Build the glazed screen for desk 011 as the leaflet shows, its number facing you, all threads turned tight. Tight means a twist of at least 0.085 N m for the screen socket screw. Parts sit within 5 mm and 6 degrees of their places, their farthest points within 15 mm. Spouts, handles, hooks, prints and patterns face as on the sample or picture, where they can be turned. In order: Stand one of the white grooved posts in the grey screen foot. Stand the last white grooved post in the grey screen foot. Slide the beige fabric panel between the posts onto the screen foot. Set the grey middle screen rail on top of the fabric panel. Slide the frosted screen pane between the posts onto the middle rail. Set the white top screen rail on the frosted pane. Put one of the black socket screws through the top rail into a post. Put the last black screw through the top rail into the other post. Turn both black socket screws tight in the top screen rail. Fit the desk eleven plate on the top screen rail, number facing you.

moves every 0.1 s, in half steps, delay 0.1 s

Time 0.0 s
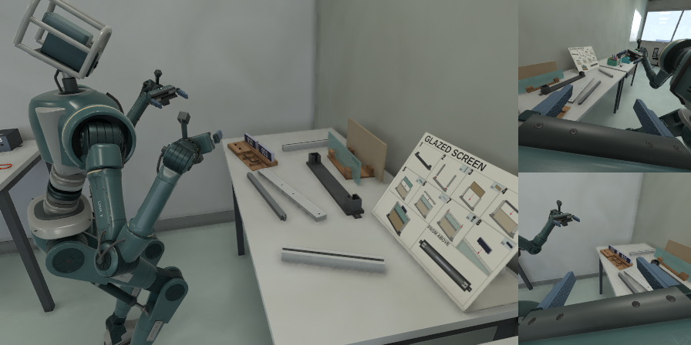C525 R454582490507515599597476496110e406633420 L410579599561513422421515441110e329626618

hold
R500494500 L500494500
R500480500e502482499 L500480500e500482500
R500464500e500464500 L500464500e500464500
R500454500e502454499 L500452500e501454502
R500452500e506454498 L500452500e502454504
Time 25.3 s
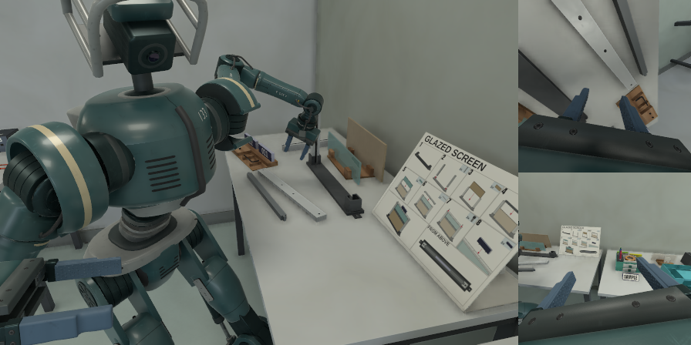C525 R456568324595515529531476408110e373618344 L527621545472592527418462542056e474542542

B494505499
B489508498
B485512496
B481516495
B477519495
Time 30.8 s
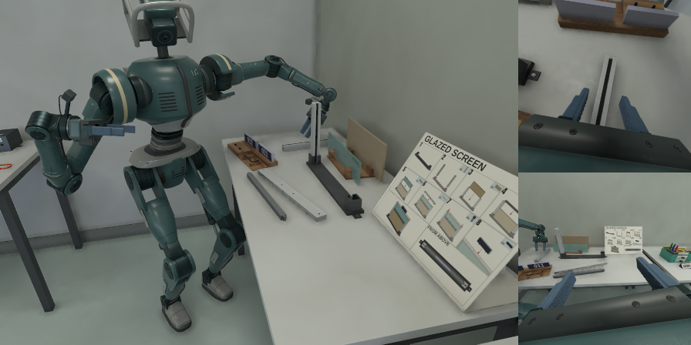C525 R410568470598515510513476404110e333618506 L548635636444582488479500598056e513557661

L482550499
L487546499
L488540498
L493532499
L497520499
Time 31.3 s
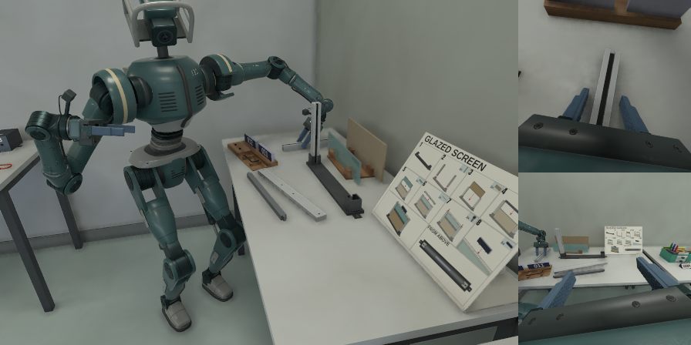C525 R410568470598515510513476404110e333618506 L543647635443581488479499598056e516558658

hold
hold
L500498500500500500460
L500500500500500500460
L500500500500500500460
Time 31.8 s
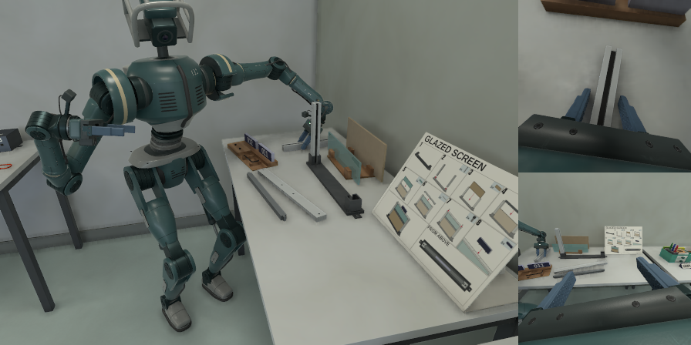C525 R410568470598515510513476404110e333618506 L543649635443581489480499598046e517559657

L500500500500500500460
L500500500500500500467
hold
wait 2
L500476500
L502452499500498500500
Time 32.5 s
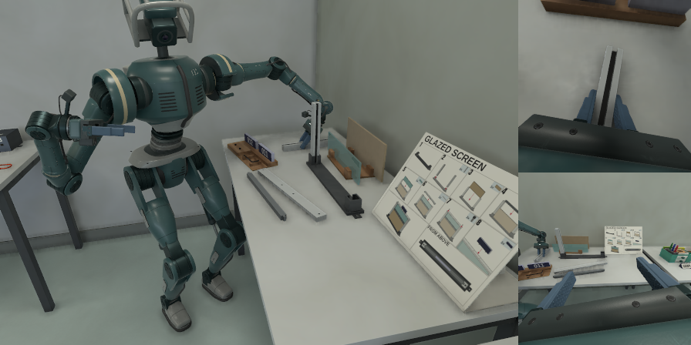C525 R410568470598515510513476404110e333618506 L543649635443581488480500598030e517559657

L514436492500486500500
L527432482498472501500
L535438475498466501500
L539450473496464502500
L539458473495462504500
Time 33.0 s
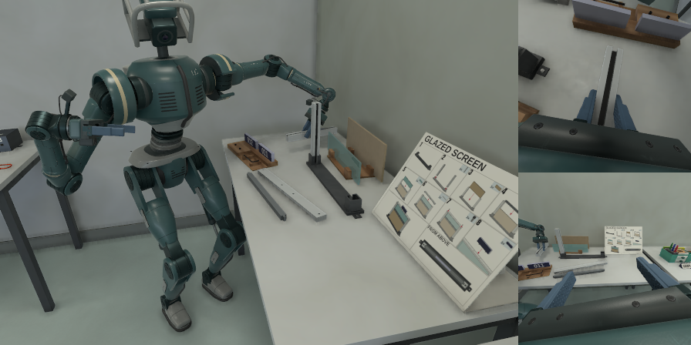C525 R410568470598515510513476404110e333618506 L548633632446581478463500593030e513556662

L541462473496462506500
L539464473496464506500
L539464473495464509500
L537466474494464511500
L537468474494466511500
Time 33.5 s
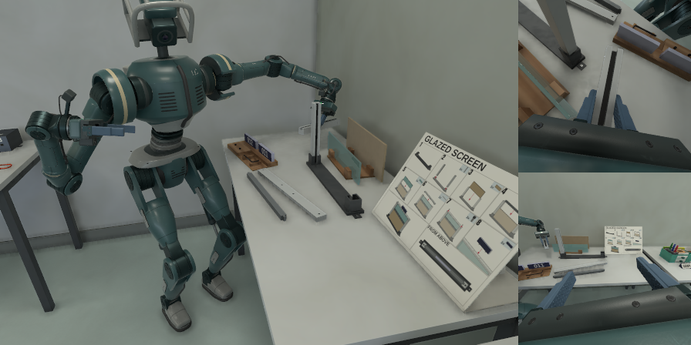C525 R410568470598515510513476404110e333618506 L559623625453577457433500574030e515557660

L534470471496468512500
L531470466498468516500
L530470462499468518500
L528472463499470518500
L524472462499472520500
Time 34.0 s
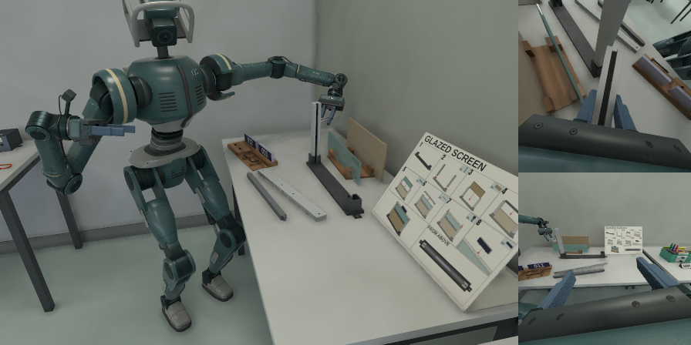C525 R410568470598515510513476404110e333618506 L568614616459570441414491550030e518558656

L522472459498472522500
L521474455498472522500
L521474455501472523500
L519474451502472527500
L518474448503474529500
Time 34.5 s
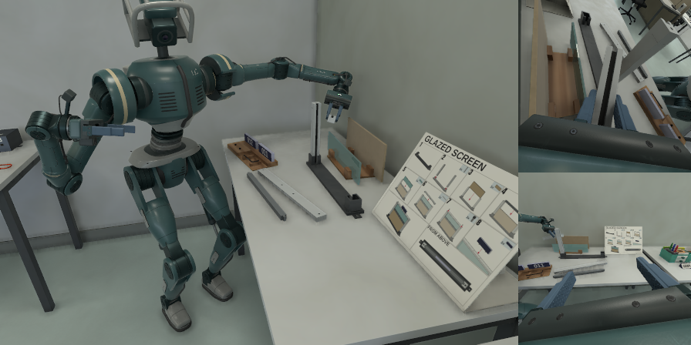C525 R410568470598515510513476404110e333618506 L574607605463562431407473526030e522559651

L516476448503476529500
L514476449502476527500
Re498500501 L512478450504476526500e512494482
L512478450505478528500
L512478450505480528500
